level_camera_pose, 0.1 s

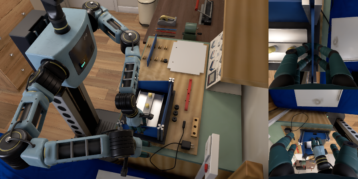R -69 746 296, 6 95 32, -98 0 18, 100, tips 18 -58 131, 19 58 131, -19 58 131, -19 -58 131. L -49 894 455, 20 98 -3, -27 3 -96, 0, tips 19 6 130, 19 -8 131, -19 -8 130, -19 6 130. Base. Camera 1793, -7 79 61, 100 9 0
R483686324506595532402500518100t500500500i500500500m500500500r500500500 L488724364520598497473503404000t500500500i500500500m500500500r500500500 B500500500

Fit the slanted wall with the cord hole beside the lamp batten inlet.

R483686324506595532402500518099 Lt500496498i500508495m500508495r500492495
